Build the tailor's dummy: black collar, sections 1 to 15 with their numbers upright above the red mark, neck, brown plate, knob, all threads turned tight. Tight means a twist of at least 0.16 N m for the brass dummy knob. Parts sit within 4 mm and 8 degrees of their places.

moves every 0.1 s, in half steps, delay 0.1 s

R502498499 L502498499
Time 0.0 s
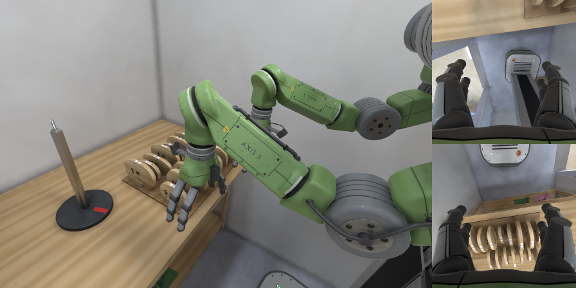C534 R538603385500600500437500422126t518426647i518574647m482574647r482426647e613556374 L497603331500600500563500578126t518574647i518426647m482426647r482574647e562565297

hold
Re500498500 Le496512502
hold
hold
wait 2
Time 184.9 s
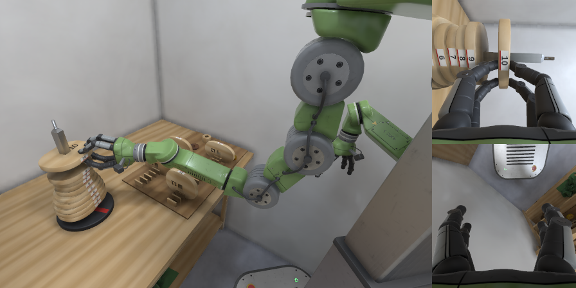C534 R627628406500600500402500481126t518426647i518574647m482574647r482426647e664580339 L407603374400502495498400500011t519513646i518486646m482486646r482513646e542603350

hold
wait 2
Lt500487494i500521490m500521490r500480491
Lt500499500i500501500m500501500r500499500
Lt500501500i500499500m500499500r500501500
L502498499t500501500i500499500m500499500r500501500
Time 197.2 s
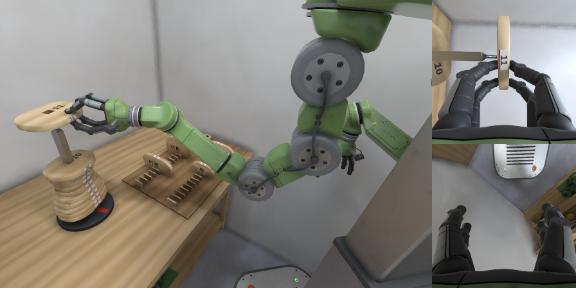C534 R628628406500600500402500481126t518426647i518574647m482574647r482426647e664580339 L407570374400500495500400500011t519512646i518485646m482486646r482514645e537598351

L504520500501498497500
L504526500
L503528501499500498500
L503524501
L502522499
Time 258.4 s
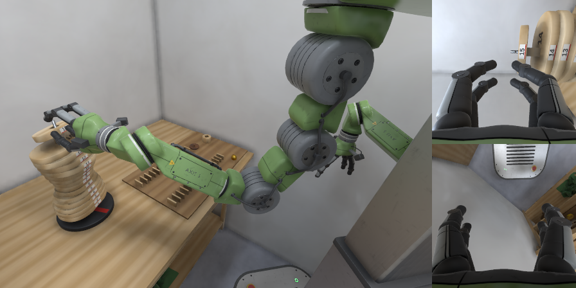C534 R628628406500600500402500481126t518426647i518574647m482574647r482426647e664581340 L408569357407503537503600499025t519520646i518480646m482480646r482520646e536601343

R503482501e500484500 L503480501e498486501
R502466499e500466500 L503464501e500466500
R502454499e500454500 L502452499e500452500
R502452499e500452500 L502452499e500452500
R502458499e500456500 L502456499e500456500
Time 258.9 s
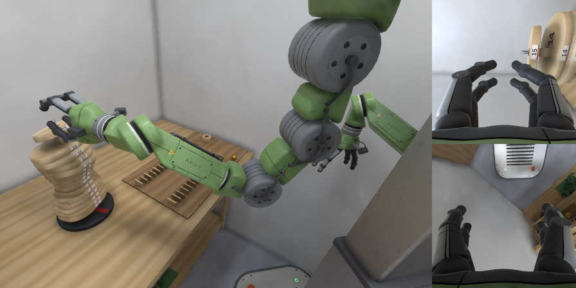C534 R628619406500600500402500481126t518426647i518574647m482574647r482426647e664572340 L408560357407503537503600499025t519520646i518480646m482480646r482520646e535592343

R502470499e500468500 L503468501e500468500
Re500484500 Le498486501
R501498502
hold
hold
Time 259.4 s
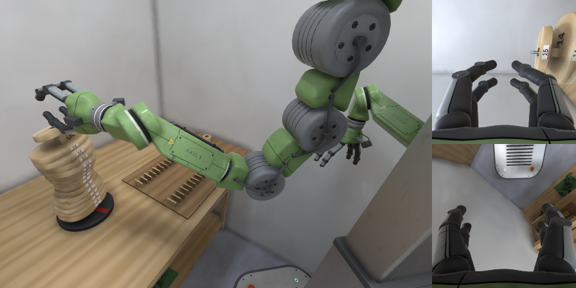C534 R627615406500600500402500481126t518426647i518574647m482574647r482426647e664568340 L408556357407503537503600499025t519520646i518479646m482480646r482520646e535588343

hold
B502503496
B510511486
B520523471
R494500506 B529533458
B535540450
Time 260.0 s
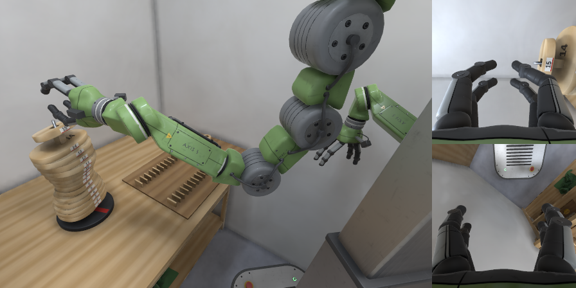C534 R626615407499600501401499486126t518426647i518574647m482574647r482426647e654568341 L405554372410502543502600499025t519520646i518479646m482480646r482520646e526588354

L485510510 B537541449
B535539452
B528531460
B519521472
B508509488
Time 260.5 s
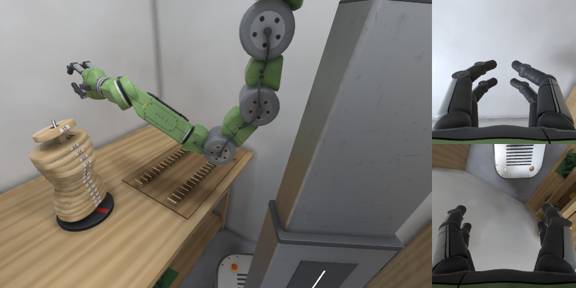C534 R613615421501600499400501504126t518426647i518574647m482574647r482426647e633567346 L388557426419504558503600498025t519520646i518479646m482480646r482520646e510588380

hold
hold
hold
hold
L493506508499500498500
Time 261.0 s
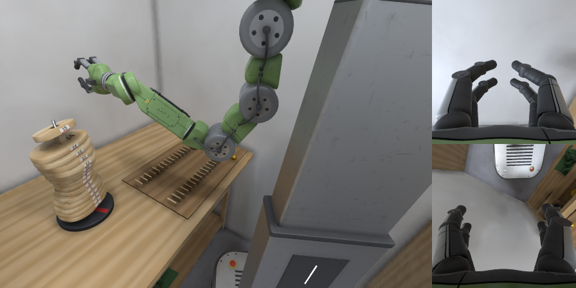C534 R615615418500600500400500505126t518426647i518574647m482574647r482426647e633568346 L391555423419502558502600499025t519520646i518479646m482480646r482520646e509588380

L497504506
hold
hold
hold
L511498503496504502500t500503500i500497500m500497500r500503500
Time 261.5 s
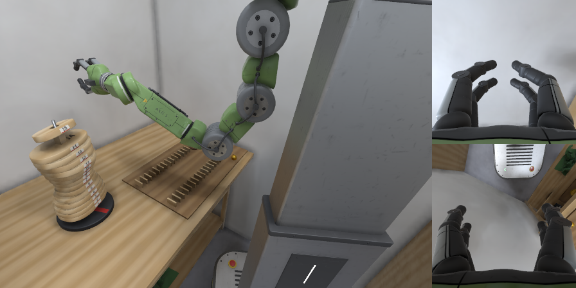C534 R614615420500600500400500505126t518426647i518574647m482574647r482426647e633568347 L390556425419503558503600498025t519520646i518479646m482480646r482520646e509588381

L517504514490510503500t500509500i500491500m500491500r500509500
L526510527482518505500t500514500i500486500m500486500r500514500
L539514538475526509500t500513500i500487500m500486500r500514500
L550520545467534511500m500491500
L558524550465538510500
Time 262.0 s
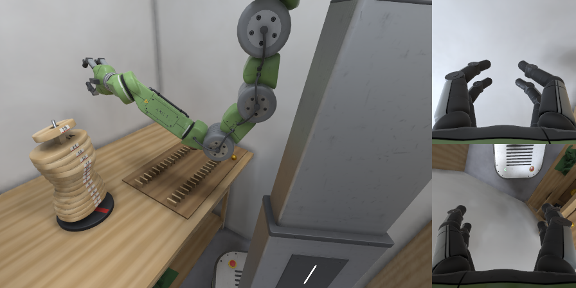C534 R614615420500600500400500505126t518426647i518574647m482574647r482426647e633568347 L397559432428509569496598483053t519535646i518466646m482466647r482534646e510588380

L559528554463540511500
L560534556463540511500
L564542558463540511500
L566546557463540511500
L571548559461542512500
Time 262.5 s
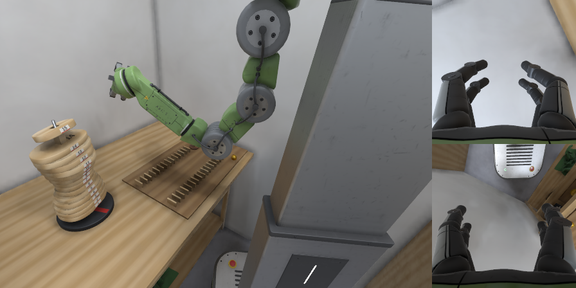C534 R614615420500600500400500505126t518426647i518574647m482574647r482426647e633568347 L415570449457532584472584454057t519537646i518464646m482463646r482537646e509587382

L576550559461542512500
L579552557463540511500
L583556555463538511500
L589558554463540511500
L594560551463540511500
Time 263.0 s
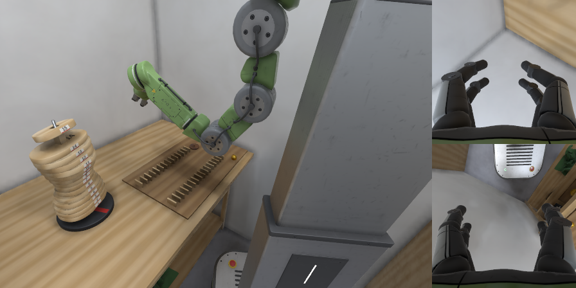C534 R614615420500600500400500505126t518426647i518574647m482574647r482426647e633568347 L435585463480556581447563443057t519537646i518464646m482463646r482537646e510587386

L595564548463538511500
L594566546463538511500
L590568546463540511500
L584570549463540511500
L580574554463538511500
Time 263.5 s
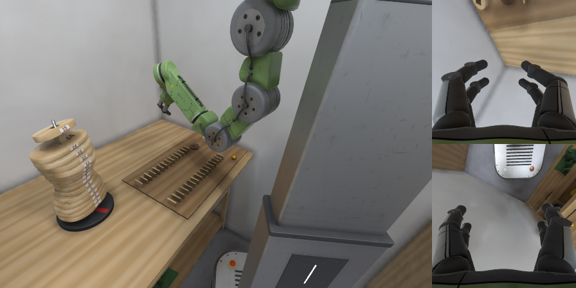C534 R614615420500600500400500505126t518426647i518574647m482574647r482426647e633568347 L460604476498580560421536450057t519537646i518464646m482463646r482537646e513587393

L578576555463538511500
L578578555463538511500
L577580556465538510500
L577580556465538510500
L576582554465538510500
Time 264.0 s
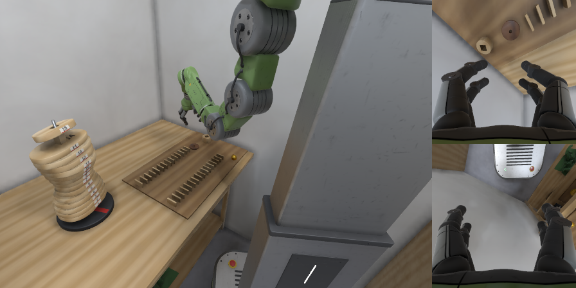C534 R614615420500600500400500505126t518426647i518574647m482574647r482426647e633568347 L483628492505597524403511477057t519537646i518464646m482463646r482537646e513583409

L571576550467534511500
L562566541474530510500
L543546529482522508500
L528528517489512504500
L513512507496506502500
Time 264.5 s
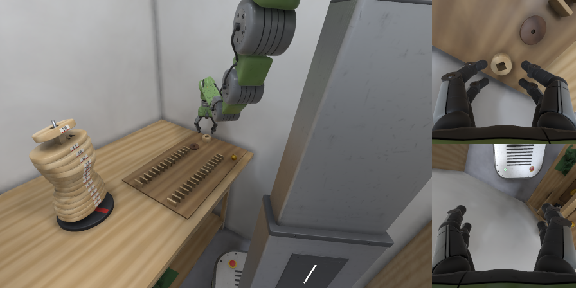C534 R614615420500600500400500505126t518426647i518574647m482574647r482426647e633567346 L497644502501600501400501499057t519537646i518464646m482463646r482537646e515576427

L504502500500502500500
L498498496
hold
hold
hold
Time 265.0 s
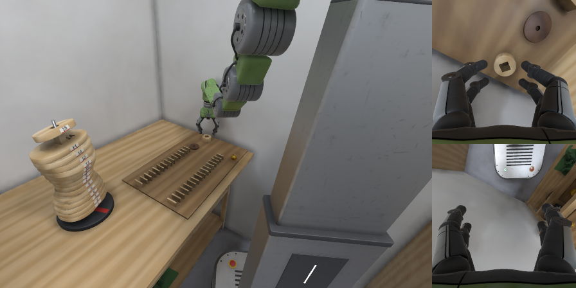C534 R614615420500600500400500505126t518426647i518574647m482574647r482426647e633567346 L498645502500600500400500500057t519537646i518464646m482463646r482537646e515576428

hold
hold
L499498498
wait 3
L499502498
L499508498
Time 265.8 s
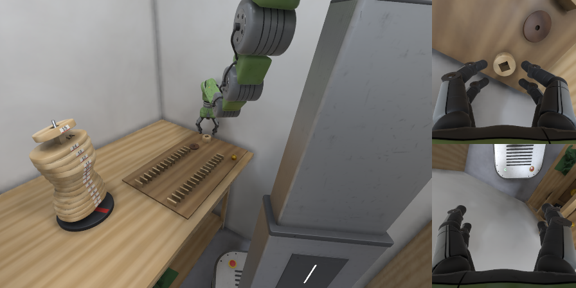C534 R614615420500600500400500505126t518426647i518574647m482574647r482426647e633567346 L497645503500600500400500500057t519537646i518464646m482463646r482537646e515575428

L499516498501500502500
L499524498
L499530498
L499532498
L501528497
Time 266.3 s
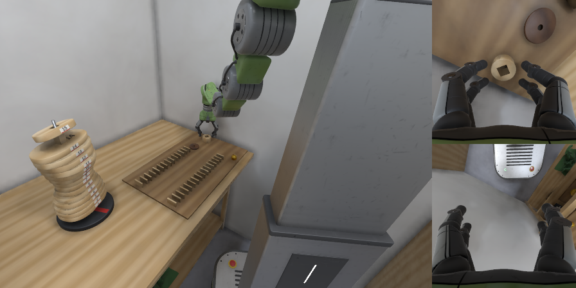C534 R614615420500600500400500505126t518426647i518574647m482574647r482426647e633567346 L497652503500600500400500500057t519537646i518464646m482463646r482537646e515575429

L502524499
L502514499
L501508497
L502502499
hold
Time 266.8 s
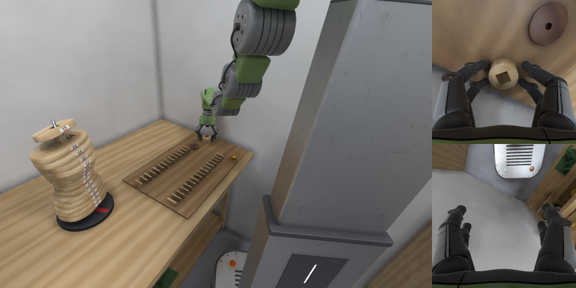C534 R614615420500600500400500505126t518426647i518574647m482574647r482426647e633567346 L497657502500600500400500500057t519537646i518464646m482463646r482537646e515575430

hold
hold
Lt500495500i500505500m500505500r500495500
hold
Lt500495500i500505500m500505500
Lt500496500i500505500m500505500r500496500
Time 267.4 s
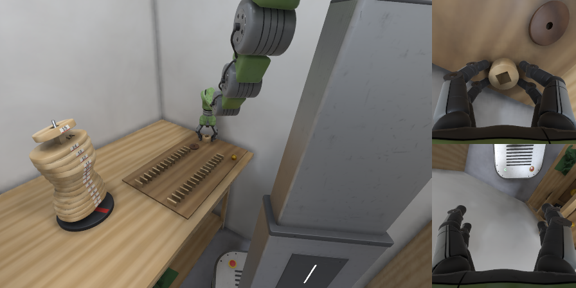C534 R614615420500600500400500505126t518426647i518574647m482574647r482426647e633567346 L497657503500600500400500500048t519532646i518468646m482468647r482533646e515575430

Lt500496500i500505500m500505500r500496500
Lt500496500i500505500m500505500r500496500
Lt500496500i500505500m500505500r500496500
Lt500496500i500505500m500505500r500496500
Lt500501500i500499500m500500499r500496500
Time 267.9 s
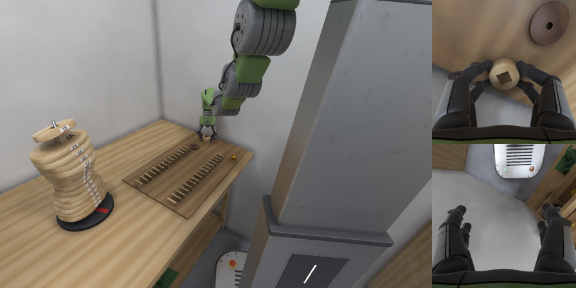C534 R614615420500600500400500505126t518426647i518574647m482574647r482426647e633567346 L497657503500600500400500500037t519527647i518474647m482473647r482528646e515575430

Lt500492498i500511497m500512497r500489498
Lt500483495i500524492m500524492r500478493
Lt500483494i500525491m500525491r500477492
L499496498t500485495i500522492m500523492r500478492
L499492498t499485495
L501484497t499485495i500522492m500523492r500477492
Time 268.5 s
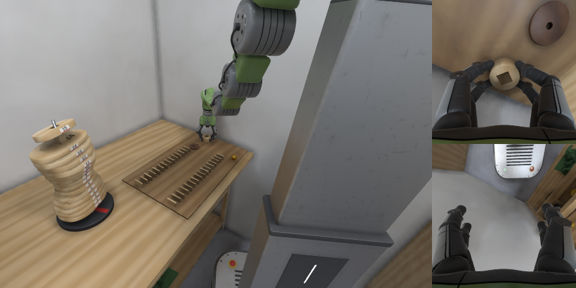C534 R614615420500600500400500505126t518426647i518574647m482574647r482426647e633567346 L497656503500600500400500500033t519525646i518476646m482476646r482526646e515575430

L501472497t499484495i500523491m500524491
L496456493i500524491m500525491r500476492
L490438485502502499500t499483494r500475491
L478424469t499482494i500526490m500527490r500473490
L466416455500504500500t499480492i500529487m500530487r500470488
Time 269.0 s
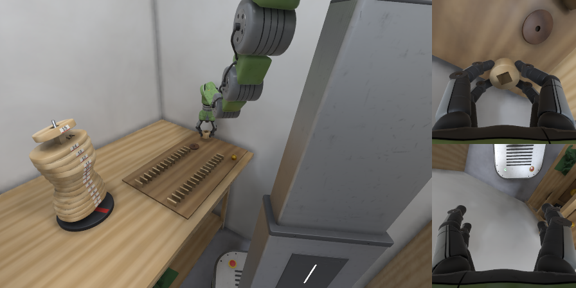C534 R614615420500600500400500505126t518426647i518574647m482574647r482426647e633567346 L495643499500600501400500501032t519525646i518476646m482476646r482526646e515578424

L452412446497508499500t499479492i500530487m500531487
L440410444497510499500r500469487e480502477
L430410447497510499500e473496488
L422412454497510499500
L414414461498508501500
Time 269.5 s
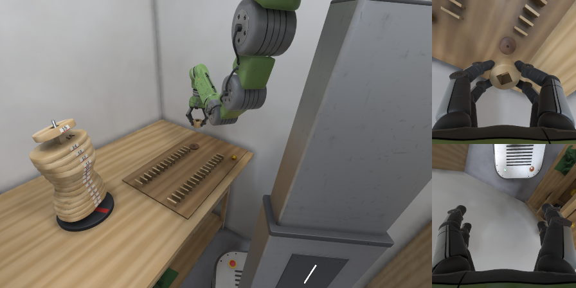C534 R614615420500600500400500505126t518426647i518574647m482574647r482426647e633568347 L478619486500600501400500510032t519525646i518477646m482476646r482526646e509577418

L409418463498508501500
L408422462497510499500
L408426457500510500500
L409432452500508500500
L410434445498508501500
